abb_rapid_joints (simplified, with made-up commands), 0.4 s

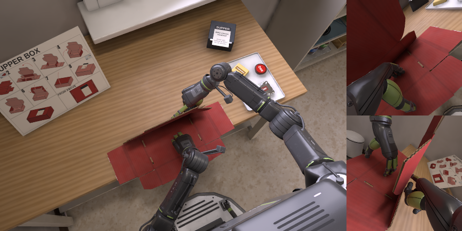R joints 48 21 -43 59 83 -77 -74, 534 -104 833, 0 8 -100, -2 100 8, 0, tips 29 83 80, 30 140 101, 6 40 64, -10 38 59, -13 28 93. L joints 15 6 -52 105 -9 -87 46, 388 -17 799, -5 2 -100, -99 11 6, 88, tips 15 5 124, 21 -98 125, 5 -99 124, -13 -99 121, -28 -99 105. Torso joints 464. Base. Camera 148 165 1885, 34 -17 -92, -42 -91 1
T_ROB_R: MoveAbsJ [48.2,20.6,-43.2,58.7,82.6,-76.9,-74.1], v10, fine, tool0;
T_ROB_R: g_MoveTo 0.0;
T_ROB_R: Set_thumb [28.8,83.4,80.3];
T_ROB_R: Set_index [30.0,139.8,101.4];
T_ROB_R: Set_middle [5.5,40.3,63.9];
T_ROB_R: Set_ring [-9.8,37.9,58.8];
T_ROB_R: Set_little [-13.1,28.5,92.6];
T_ROB_L: MoveAbsJ [15.1,5.9,-51.7,105.4,-9.0,-86.9,45.5], v10, fine, tool0;
T_ROB_L: g_MoveTo 88.1;
T_ROB_L: Set_thumb [14.8,4.8,124.0];
T_ROB_L: Set_index [21.3,-98.0,125.2];
T_ROB_L: Set_middle [4.5,-98.7,124.4];
T_ROB_L: Set_ring [-12.9,-98.8,121.2];
T_ROB_L: Set_little [-28.2,-99.2,105.1];
Set_torso [463.7];
Set_base [0.0,0.0,0.0];

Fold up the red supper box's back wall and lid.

T_ROB_R: MoveAbsJ [49.2,17.7,-40.4,49.8,84.9,-74.0,-78.7], v100, fine, tool0;
T_ROB_R: g_MoveTo 0.4;
T_ROB_R: Set_thumb [28.8,83.4,80.2];
T_ROB_R: Set_index [25.0,144.2,96.0];
T_ROB_R: Set_middle [5.5,40.4,63.8];
T_ROB_R: Set_little [-11.9,28.4,92.4];
T_ROB_L: MoveAbsJ [15.5,5.6,-50.9,102.8,-6.3,-86.7,44.5], v30, fine, tool0;
T_ROB_L: g_MoveTo 95.3;
T_ROB_L: Set_thumb [14.7,5.5,124.0];
T_ROB_L: Set_index [21.3,-98.0,125.1];
T_ROB_L: Set_middle [6.6,-113.6,125.0];
T_ROB_L: Set_ring [-12.9,-99.0,121.2];
T_ROB_L: Set_little [-28.2,-99.2,105.5];
Set_base [0.1,-0.1,0.0];
